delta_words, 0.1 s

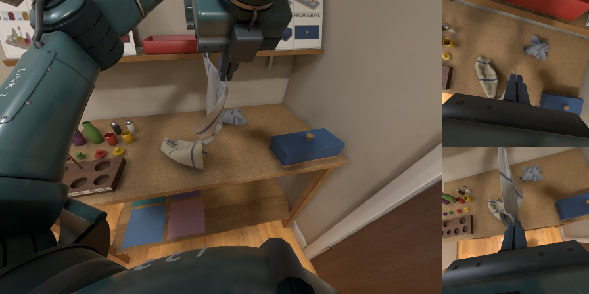R 9 79 302, -14 79 60, 97 1 22, 2. L -45 84 562, -7 93 36, 98 0 20, 2. Base. Head 19 41. Camera 510, 0 66 75, 100 0 0

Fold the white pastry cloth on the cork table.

R left 18 up 7 near 4 tipaway 0 close 2 L left 19 up 8 near 3 tipaway 0 close 2 B500500500
